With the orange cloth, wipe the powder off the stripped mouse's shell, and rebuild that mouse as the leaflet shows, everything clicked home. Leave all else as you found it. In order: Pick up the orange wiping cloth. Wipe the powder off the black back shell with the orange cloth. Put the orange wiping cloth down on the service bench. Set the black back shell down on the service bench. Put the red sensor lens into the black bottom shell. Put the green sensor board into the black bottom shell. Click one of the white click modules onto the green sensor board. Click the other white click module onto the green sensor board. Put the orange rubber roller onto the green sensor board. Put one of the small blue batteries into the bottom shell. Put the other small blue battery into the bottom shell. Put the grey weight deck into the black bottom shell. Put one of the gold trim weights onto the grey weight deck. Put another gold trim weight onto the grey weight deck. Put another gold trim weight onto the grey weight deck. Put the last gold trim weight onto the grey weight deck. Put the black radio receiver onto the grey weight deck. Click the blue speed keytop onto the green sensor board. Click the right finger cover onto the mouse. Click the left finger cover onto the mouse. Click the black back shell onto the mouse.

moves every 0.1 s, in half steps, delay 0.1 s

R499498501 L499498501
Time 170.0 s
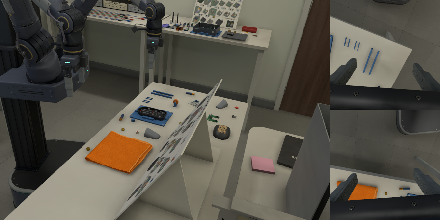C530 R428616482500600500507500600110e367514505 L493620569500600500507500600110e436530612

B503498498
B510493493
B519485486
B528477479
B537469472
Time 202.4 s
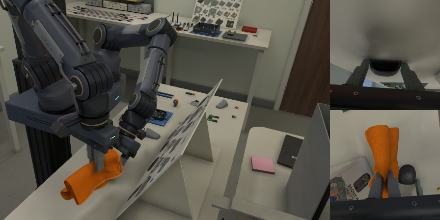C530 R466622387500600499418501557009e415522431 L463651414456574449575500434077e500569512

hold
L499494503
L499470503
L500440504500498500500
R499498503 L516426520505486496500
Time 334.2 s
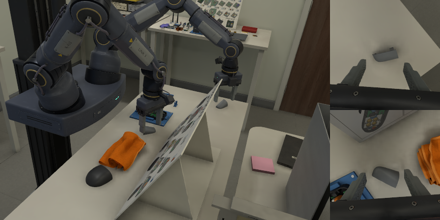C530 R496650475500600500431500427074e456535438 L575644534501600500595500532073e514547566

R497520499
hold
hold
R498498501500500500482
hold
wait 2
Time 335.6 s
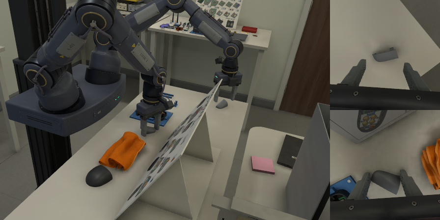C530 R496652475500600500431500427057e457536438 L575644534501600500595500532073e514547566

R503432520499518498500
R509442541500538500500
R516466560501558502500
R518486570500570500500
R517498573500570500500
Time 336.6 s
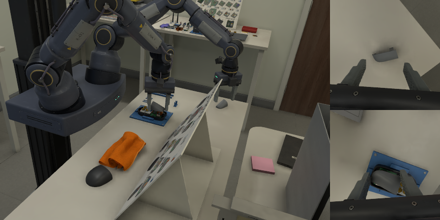C530 R502641498500600501400500494057e460531456 L575644534501600500595500532073e514547566

R497500499
hold
hold
hold
R497504499500500500505
R497512497
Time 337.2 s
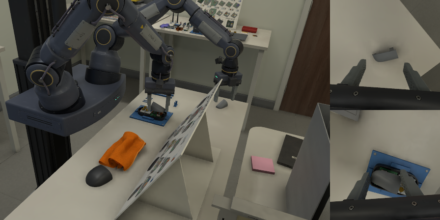C530 R502641498500600500400500494059e461531457 L575644534501600500595500532073e514547566

R497514497
R497512499
R498512501
R498512501
R498510501
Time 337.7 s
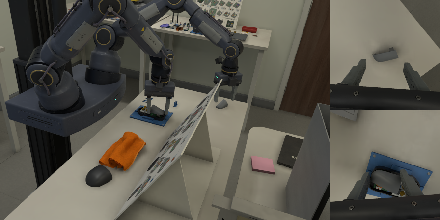C530 R502645497500600500400500494059e463532457 L575644534501600500595500532073e514547566

R498510501
R498510501
R498508501
R498504501
hold
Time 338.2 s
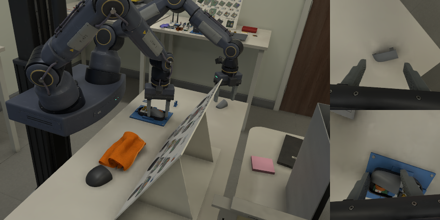C530 R502648498500600500400500495059e464533458 L575644534501600500595500532073e514547566

hold
R499500498500498500510
R499500498500498500507
hold
hold
hold
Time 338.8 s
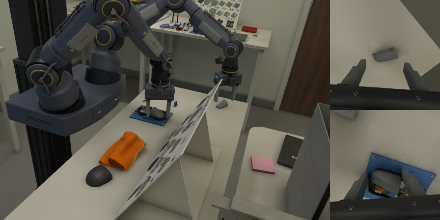C530 R502648497499600500400499494066e464534458 L575644534501600500595500532073e514547566

hold
R494490500
R490474502
R479466501
R462472502
R456484502
R462490502
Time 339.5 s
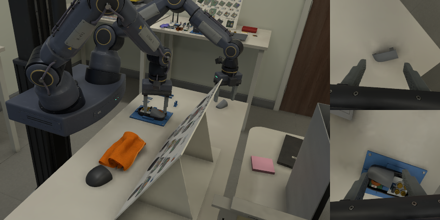C530 R497642498500600500400500494066e458529457 L575644534501600500595500532073e514547566

R477498502
R487508501
R496514500
R497512499
R498510501
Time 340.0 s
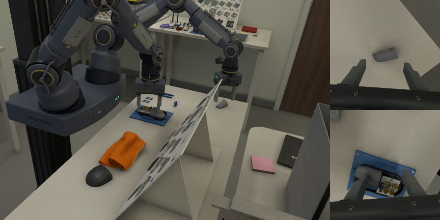C530 R493643498500600500400500494066e457528457 L575644534501600500595500532073e514547566

R499512498
R499514498
R497516499
R497518499
hold
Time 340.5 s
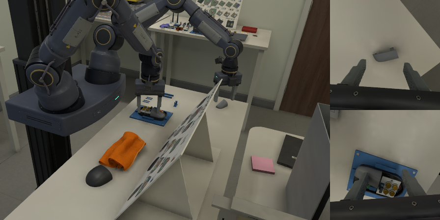C530 R493644498501600501400501494065e458528458 L575644534501600500595499532073e514547566

R497512497
R497502497
R497492497
R497486499
R496484501
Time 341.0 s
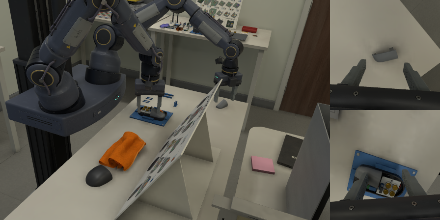C530 R493643498500600500400500494066e457528457 L575645534500600500595500532073e514547566

hold
R497496499
hold
hold
hold
R494480483500504500500 L498518501
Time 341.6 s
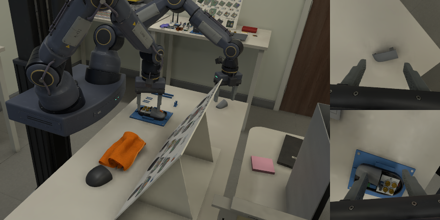C530 R493642498500600500400500494066e456527457 L575644534501600500595500532073e514547566

R486464463500510500514 L498536501500498500500
R472470427501520497500 L496542500
R460488400500526500500 L497534499
R453500383500530500500 L497520499
R455502382500530500500 L497506499500500500482
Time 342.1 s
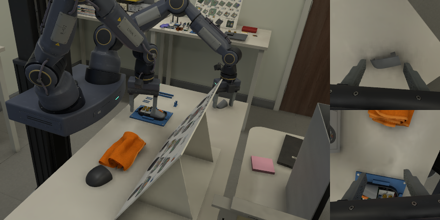C530 R486637478500600501401500512080e441522446 L575653534500600500595500532073e516552565

R455500382500530500500
R452500379498532501500
R454500385498530501500
R455500380500532500500
R455500380500530500500
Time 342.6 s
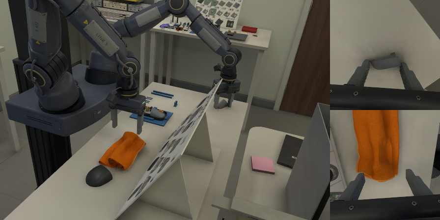C530 R474637447500600501408500539080e423519438 L575653534500600500595500532057e516552565

R456500384498530501500
R457500386498530501500
R457502386498530501500
R463510403498526501500
R472518427498520501500
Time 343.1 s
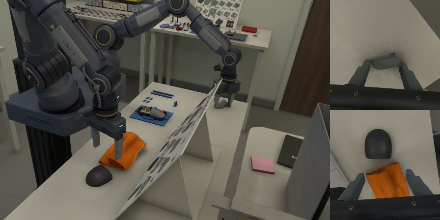C530 R464638418500600500421500561080e415520434 L575653534500600500595500532057e516552565

R484528457
R492532484499504498500
R497524497
hold
hold
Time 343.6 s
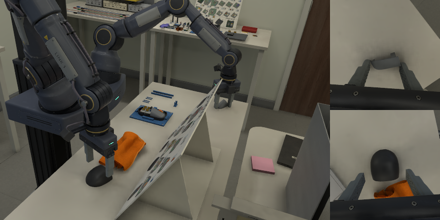C530 R462644412501600500424500565080e418522430 L575653534500600500595500532057e516551565

hold
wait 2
L501498502
L501498504
hold
hold
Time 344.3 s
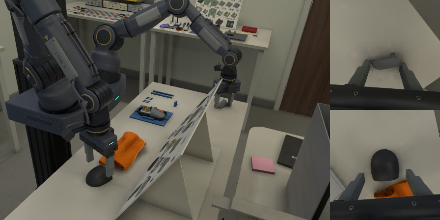C530 R462644412501600500424500565080e418522430 L575653535500600500595500532057e516552565

hold
L498468501
L493438498500498500500
L470430490500480500500
L446444482500456500500
L425466473500436500500
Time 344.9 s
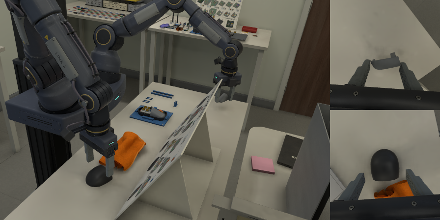C530 R462644413501600500424500565080e418522430 L571642533500600500591500541057e510542565

L411486468500426500500
L404498466500420500500
L404498466500420500500
L404498466501420502500
L406498465501420502500
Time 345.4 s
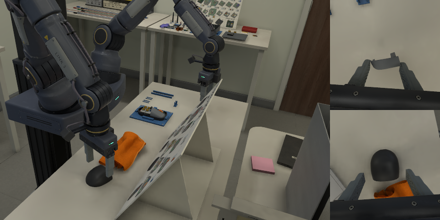C530 R462644412501600500424500565080e418522430 L551639525501600500551499586057e499531559

L403500464500418500500
L404500466500418500500
L404498466500418500500
R499498503 L406498465500420500500
L408498466500424500500
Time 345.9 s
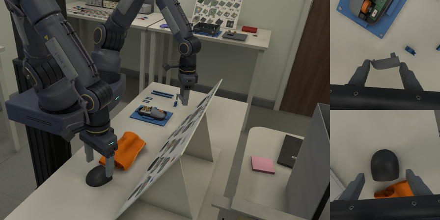C530 R462644412501600500424500565080e418522430 L524639515501600501474499596057e482522547

L413500469499428503500
L436506477498446501500
L459512488500464500500
L481510494
L494504500501496502500
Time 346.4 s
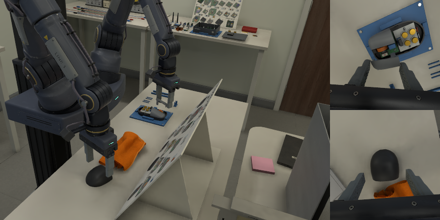C530 R462644412501600500424500565080e418522430 L507641509500600501431499573057e472520540

hold
hold
L500502504
L500506504
L500512504
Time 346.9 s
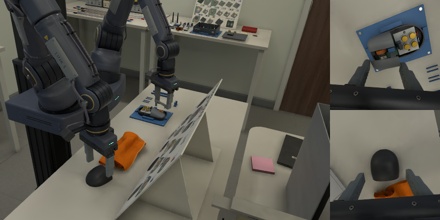C530 R462644412501600500424500565080e418522430 L507642509499600501431498572057e473520540

L499516503
L499516503497500499497
L499514503497500499506
L499512503
L498510501
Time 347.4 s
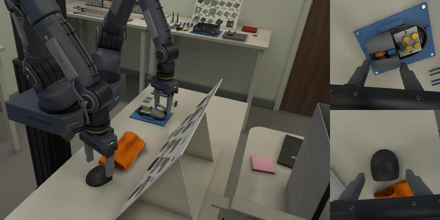C530 R462644412501600500424500565080e418522430 L507646509500600500431499572058e475522538

L499510498
L500508500
hold
hold
hold
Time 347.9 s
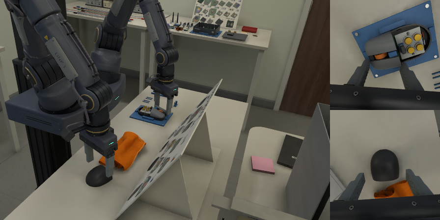C530 R462644412501600500424500565080e418522430 L507648509500600500431500572059e476523537

L498500501500500500510
L498500501500500500507
hold
L499498503
L497490503
L494474507
